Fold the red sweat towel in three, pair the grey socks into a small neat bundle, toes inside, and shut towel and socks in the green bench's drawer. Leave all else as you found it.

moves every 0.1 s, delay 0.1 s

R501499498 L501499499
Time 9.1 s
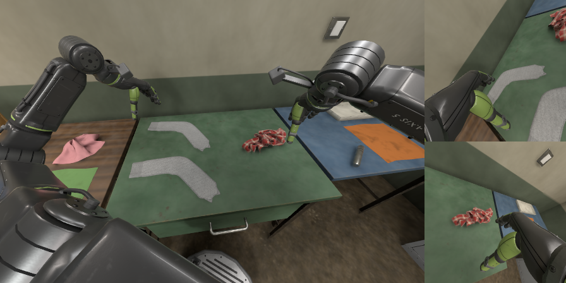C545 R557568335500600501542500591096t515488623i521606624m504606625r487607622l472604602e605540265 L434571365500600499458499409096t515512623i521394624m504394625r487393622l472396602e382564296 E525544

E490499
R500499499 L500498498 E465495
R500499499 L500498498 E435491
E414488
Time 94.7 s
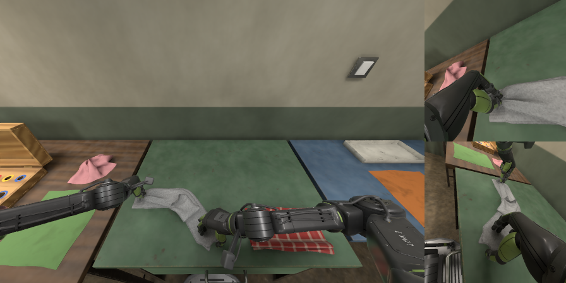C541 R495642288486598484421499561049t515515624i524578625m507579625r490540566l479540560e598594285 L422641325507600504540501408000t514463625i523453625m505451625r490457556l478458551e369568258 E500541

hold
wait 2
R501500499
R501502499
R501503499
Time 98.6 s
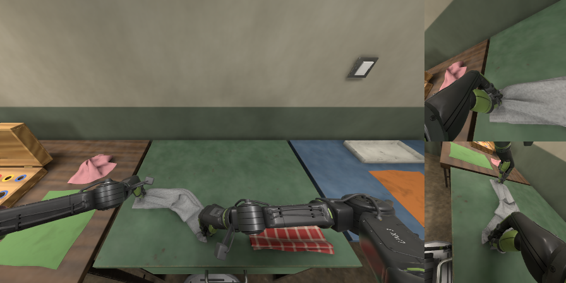C541 R491644293485598485421498562000t515541625i524546624m506553624r490540564l479540559e595595288 L422641326508600504540501408000t514463625i523452625m505451625r490457556l478458551e369568258 E500541

Rt504531485i496489495m499487494r500500497
Rr500500497l501501498
Rr500500497l500500498
Ri500488494r500500497l500500498
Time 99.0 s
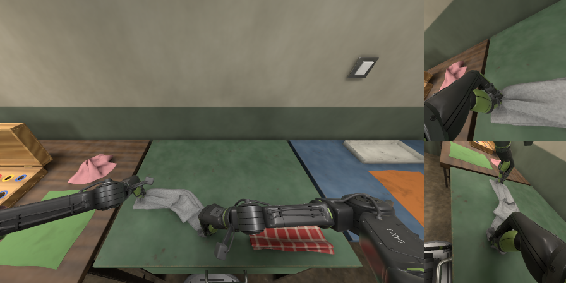C541 R491644293485598485421498562000t511544624i519546624m502552624r490540561l479540556e595595287 L422641326508600504540501408000t514463625i523452625m505451625r490457556l478458551e369568258 E500541

Rl500500498
R502501501t507525489i501490496m504490496r500501497l500501498
R501497502499500499500t506522491i500493497m504491497l500501498
R499491503t505520492i498494498m502491497l500501498
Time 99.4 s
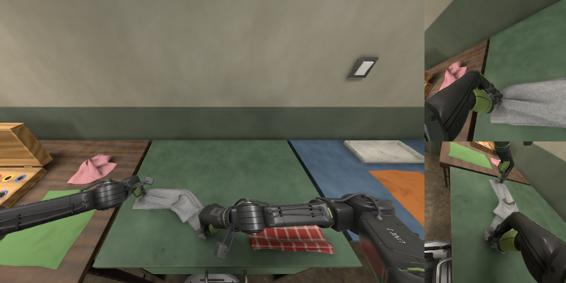C541 R491643293486598485422498562000t514544624i524544623m505554625r490541558l479541553e595594288 L422641326507600504540501408000t514463625i523452625m505451625r490457556l478458551e369568258 E500541

R498486504499500499500t503518492i497496498r499501499
R498484504499500499500t503517493m499490495l500501499
R498486504t504516494i498495498r500502499
R499491502m501491495
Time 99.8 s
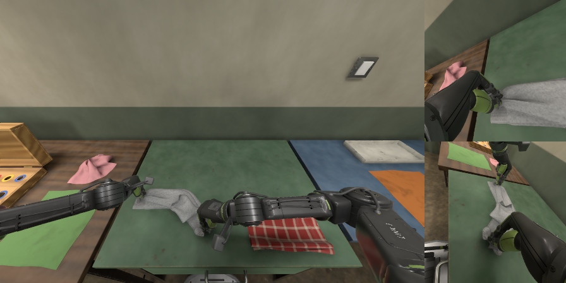C541 R490638295487598483421500562000t513545624i523544624m505555626r490542556l478542551e593592290 L422641325508600504540501408000t514463625i523452625m505451625r490457556l478458551e369568258 E500541

Rt503515494
hold
Rt503514495i498495498
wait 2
R499495501499500499500
